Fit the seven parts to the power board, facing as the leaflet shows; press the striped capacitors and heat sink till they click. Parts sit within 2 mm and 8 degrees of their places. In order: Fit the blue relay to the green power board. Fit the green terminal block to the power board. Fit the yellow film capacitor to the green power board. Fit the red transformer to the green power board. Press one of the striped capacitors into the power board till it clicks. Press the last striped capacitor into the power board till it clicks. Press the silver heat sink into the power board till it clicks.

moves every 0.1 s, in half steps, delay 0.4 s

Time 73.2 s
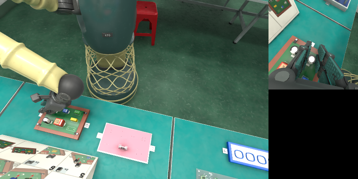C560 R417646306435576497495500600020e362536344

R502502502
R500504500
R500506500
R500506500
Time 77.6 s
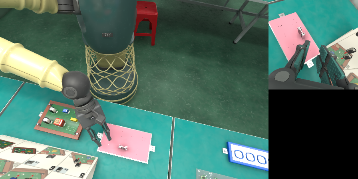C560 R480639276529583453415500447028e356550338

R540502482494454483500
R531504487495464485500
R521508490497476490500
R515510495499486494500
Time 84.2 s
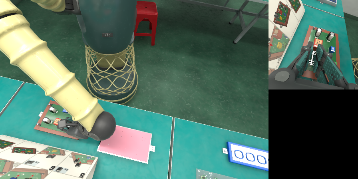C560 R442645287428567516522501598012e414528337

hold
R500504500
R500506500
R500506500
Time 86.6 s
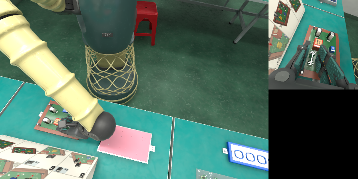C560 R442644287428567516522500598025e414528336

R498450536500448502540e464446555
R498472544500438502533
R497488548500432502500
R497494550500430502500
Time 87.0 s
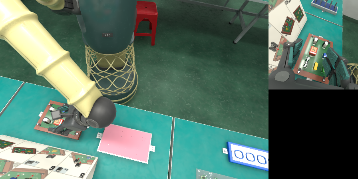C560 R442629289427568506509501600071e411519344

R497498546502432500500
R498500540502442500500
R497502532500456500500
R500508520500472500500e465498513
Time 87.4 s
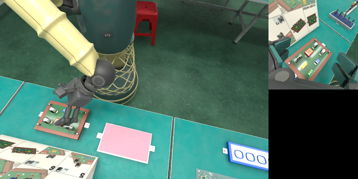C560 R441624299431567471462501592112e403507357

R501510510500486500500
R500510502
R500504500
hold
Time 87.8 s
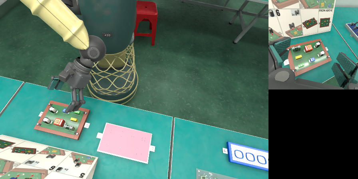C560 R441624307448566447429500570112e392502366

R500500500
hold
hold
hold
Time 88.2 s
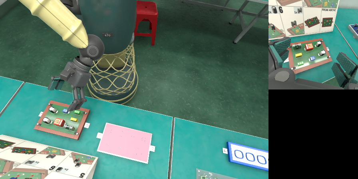C560 R441626307450566445426500567112e390502366

R500500500
hold
hold
hold
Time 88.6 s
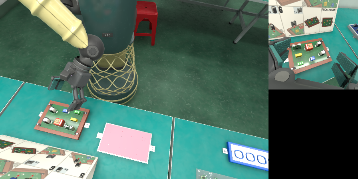C560 R441626307450566445426500568112e390502366

hold
hold
hold
hold
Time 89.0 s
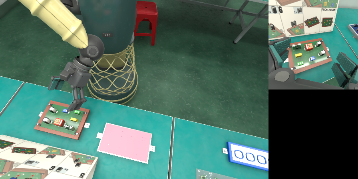C560 R441626307450566445426500568112e390502366

done
